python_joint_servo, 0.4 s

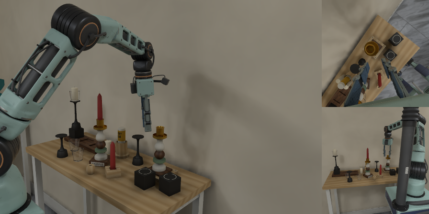R joints 31 31 50 85 -28 71 59, 571 17 217, 8 -3 -100, -60 -80 -2, 46. Torso joints 245. Base. Camera -158 -708 517, 73 65 -22, 67 -74 3
arm.servo_j([0.542, 0.546, 0.869, 1.481, -0.486, 1.248, 1.028])
arm.gripper.move(0.046)
torso.move(0.245)
base.move(0.000, 0.000, 0.000)

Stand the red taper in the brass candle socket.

arm.servo_j([0.654, 0.415, 0.972, 1.734, -0.461, 1.059, 0.830])
arm.gripper.move(0.044)
